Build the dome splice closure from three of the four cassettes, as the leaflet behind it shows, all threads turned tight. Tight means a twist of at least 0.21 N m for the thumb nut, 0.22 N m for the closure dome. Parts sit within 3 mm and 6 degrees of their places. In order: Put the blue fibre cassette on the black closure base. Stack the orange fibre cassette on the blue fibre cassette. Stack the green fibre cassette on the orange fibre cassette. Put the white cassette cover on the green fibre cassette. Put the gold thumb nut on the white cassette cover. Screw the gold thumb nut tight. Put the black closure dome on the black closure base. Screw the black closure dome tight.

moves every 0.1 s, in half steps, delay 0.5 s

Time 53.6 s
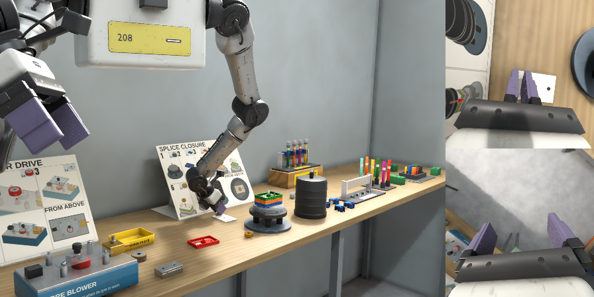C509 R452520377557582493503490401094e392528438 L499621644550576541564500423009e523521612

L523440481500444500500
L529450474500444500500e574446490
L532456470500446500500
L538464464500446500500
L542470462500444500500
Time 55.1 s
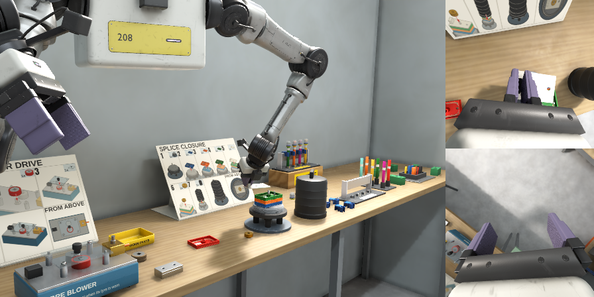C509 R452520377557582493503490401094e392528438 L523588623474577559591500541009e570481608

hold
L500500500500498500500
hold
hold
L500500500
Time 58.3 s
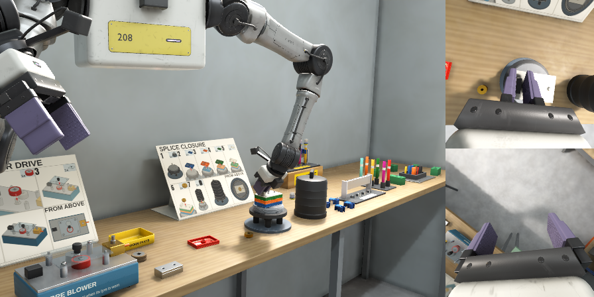C509 R452520377557582493503490401094e392528438 L532594614459576549576500564020e573481605

L489464481492500494500
L478466461485500489500
L465490444479500483500
L460518432473500477500
L462538434469500476500
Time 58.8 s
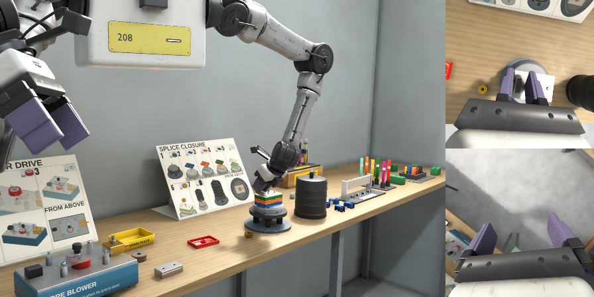C509 R452520377557582493503490401094e392528438 L532592614459577549576500565024e573479605

L471550441469500474500
L478562453469500474500
L482570463471500475500
L489572475473500477500
L495568480475500479500
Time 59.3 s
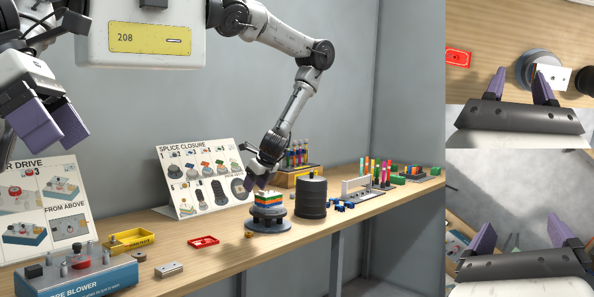C509 R452520377557582493503490401094e392528438 L526588603469587538577500564050e574476605

L499560488479500483500
L500548492485500487500
L502532496489500491500
L500518498
L500508500498500498500
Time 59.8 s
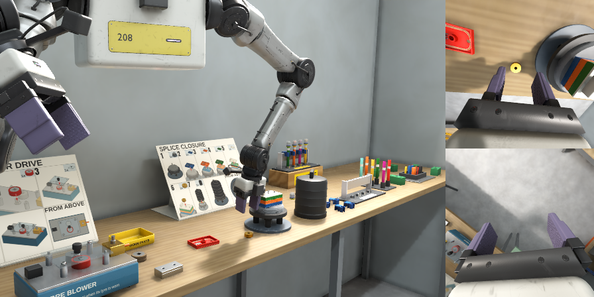C509 R452520377557582493503490401094e392528438 L521606591491599511576500565050e561490613

hold
hold
hold
hold
hold
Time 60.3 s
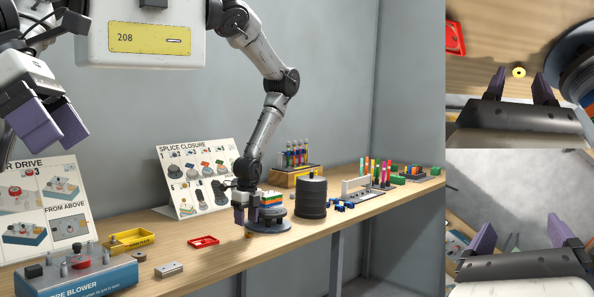C509 R452520377557582493503490401094e392528438 L520616589500600500576500565050e550498617

hold
L502512500
L502526500
L500540500
L498544500
L500538500
L500524500
L500510500
hold
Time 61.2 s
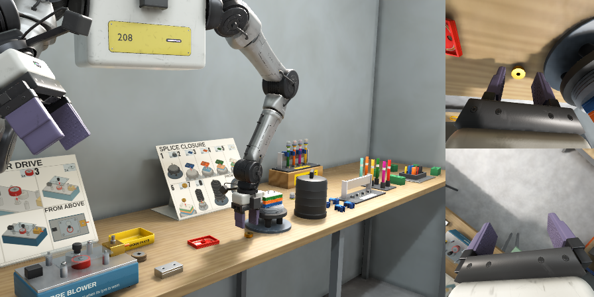C509 R452520377557582493503490401094e392528438 L521618589500600500576500565050e548500617

L500500500
L500500500500500500472
hold
hold
hold
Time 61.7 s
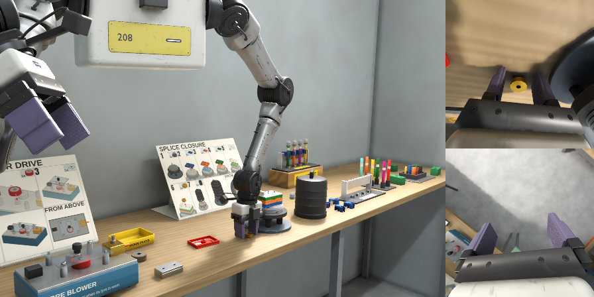C509 R452520377557582493503490401094e392528438 L521626589500600500576500565050e544506615

hold
hold
hold
hold
L500500500500500500494
hold
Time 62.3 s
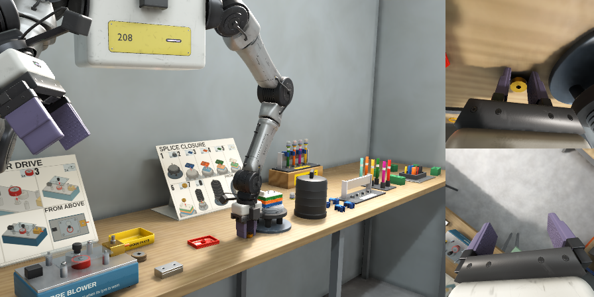C509 R452520377557582493503490401094e392528438 L521626589500600500576500565028e544506615

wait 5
L500490500
L500474500e518482503
L502448502
L504426504
L507408510
L511398515
L520398529e560408501
L530408544e573408480
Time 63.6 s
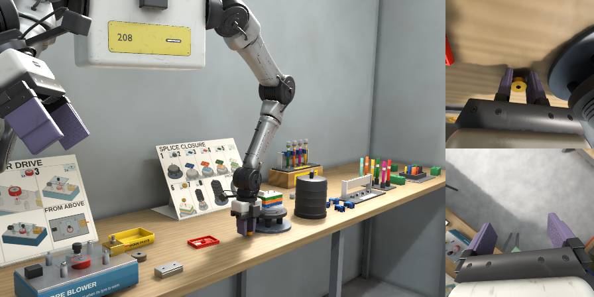C509 R452520377557582493503490401094e392528438 L520623589500600500576500565027e546504615

L541428562e576418462
L550448575e566434456
L552472579e546452466
L548490576e527474477
L539500562e513488487
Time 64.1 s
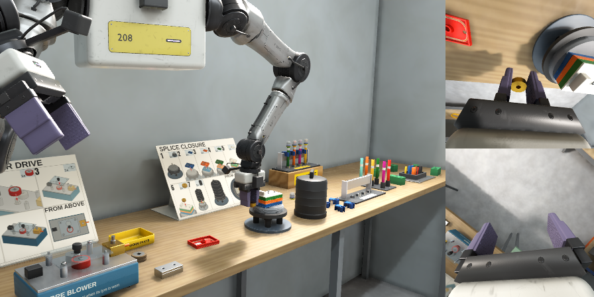C509 R452520377557582493503490401094e392528438 L523598594500600500576500565027e558485618

L531504548e508496492
L520506533e504504494
L515504519
hold
L502500504
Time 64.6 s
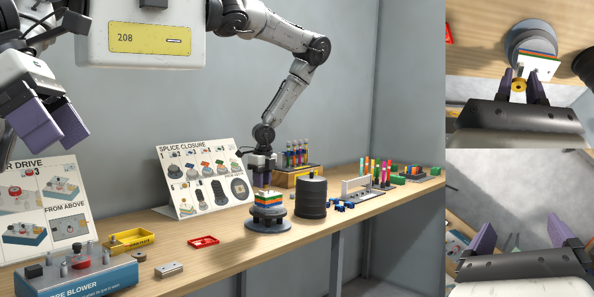C509 R452520377557582493503490401094e392528438 L536589612500600500576500564027e572470610

L500500500
hold
hold
hold
hold
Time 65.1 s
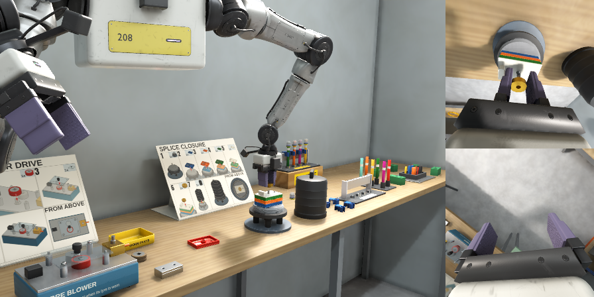C509 R452520377557582493503490401094e392528438 L540590619500600500576500565027e573470609

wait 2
L500502500
L500508500
L500512500
L500512500
L500512500
L498512500
L498512500
L500510500
L502508500
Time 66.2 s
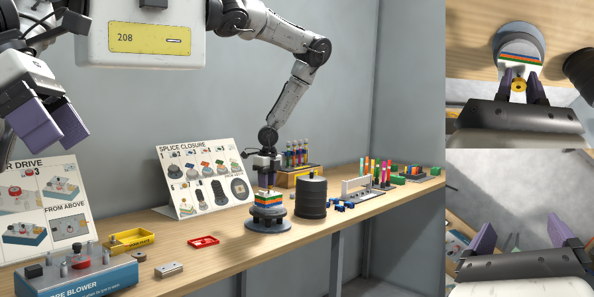C509 R452520377557582493503490401094e392528438 L540592619500600500576500564027e573471609

L500504500498500500500
L500500500500500500500
hold
hold
hold
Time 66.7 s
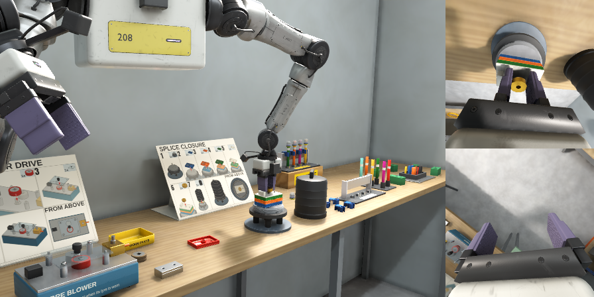C509 R452520377557582493503490401094e392528438 L539595619500600500576500565028e571473610

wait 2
L504500502500540500490
L508500504500584500500
L512500503500610500500
L512500501500618500500
L512500497500622500500
L512500495500624500500
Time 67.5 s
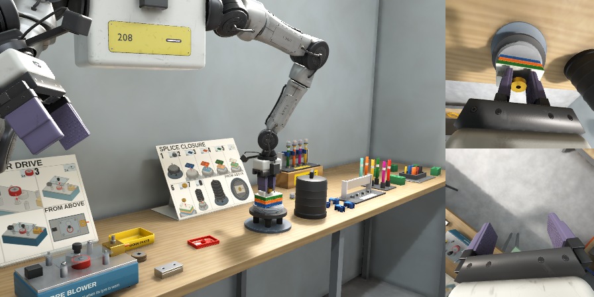C509 R452520377557582493503490401094e392528438 L539595619500600500576500565027e571473610

L512500491500624500500
L509500489500624500500
L507500488500624500500
L505500488500624500500
L501500486500624500500
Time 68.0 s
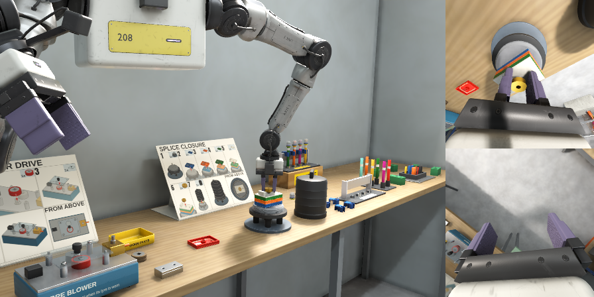C509 R452520377557582493503490401094e392528438 L542595619500600500599500489027e573474608

L499500486500624500500
L495500486500624500500
L493500488500618500510
L494500492500588500506
L496500496500544500500
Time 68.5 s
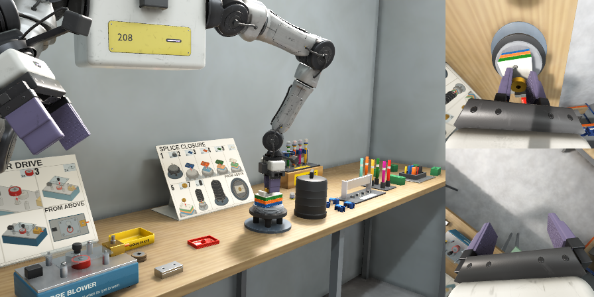C509 R452520377557582493503490401094e392528438 L544595617500600500524500403027e575474606

L502500502500480500500
L504502506500428500500
L507502510500394500500
L505500512500380500500
L501498512500376500500
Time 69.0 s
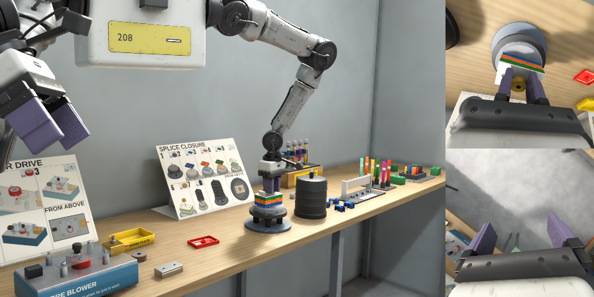C509 R452520377557582493503490401094e392528438 L544595615500600500434500425027e576474604

L499500512500376500500
L495500512500376500500
L495500512500376500500e496502504
L490500509500374500500
L490500505498374500500
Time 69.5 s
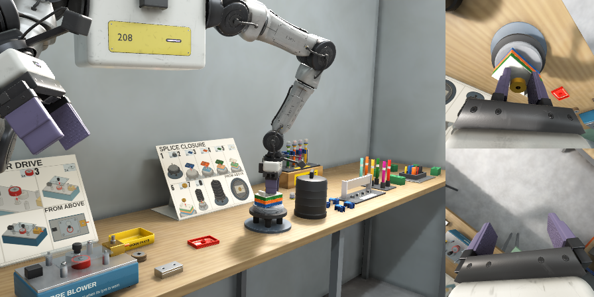C509 R452520377557582493503490401094e392528438 L544595616500600500472500404033e575474605

L486500505500376500500
L488500503500376500500
L488500499500376500500
L490498499500382500486
L492500496500414500500
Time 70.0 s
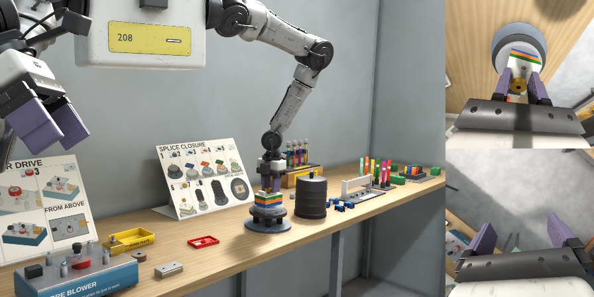C509 R452520377557582493503490401094e392528438 L543595619500600500581500441033e574474607

L496500496498450500500
L498500498498478500500
hold
hold
hold
